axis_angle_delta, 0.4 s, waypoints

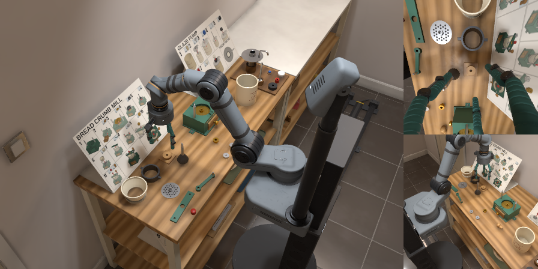R 572 93 133, 0 -1 -100, 72 69 -1, 96. Base. Camera -157 994 1423, 35 -58 -74, -86 -52 0

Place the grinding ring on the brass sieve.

position: 0.5 10.5 -6.3; rotation: 0.03 -0.03 1.00 15.5
base: 0.0 0.0 0.0
